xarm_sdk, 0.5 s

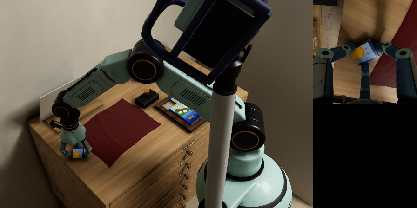R 466 347 18, -1 -1 -100, -17 -99 1, 45, tips 0 -30 147, 25 15 146, -28 17 146. Base. Camera -316 697 1027, 52 -51 -69, -70 -71 0
arm.set_servo_cartesian([466.1, 347.0, 17.6, 179.6, 0.3, -9.6])
arm.set_gripper_position(268)
arm.move_thumb(0.0, -29.8, 147.1)
arm.move_index(25.2, 14.8, 146.1)
arm.move_middle(-27.5, 16.6, 146.4)
base.move(0.0, 0.0, 0.0)

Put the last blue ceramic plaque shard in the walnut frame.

arm.set_servo_cartesian([465.0, 340.0, 36.8, 179.6, 0.2, -7.6])
arm.set_gripper_position(179)
arm.move_thumb(0.0, -23.6, 145.1)
arm.move_index(19.8, 11.9, 144.2)
arm.move_middle(-21.1, 10.8, 144.1)
base.move(0.0, -0.2, 0.0)
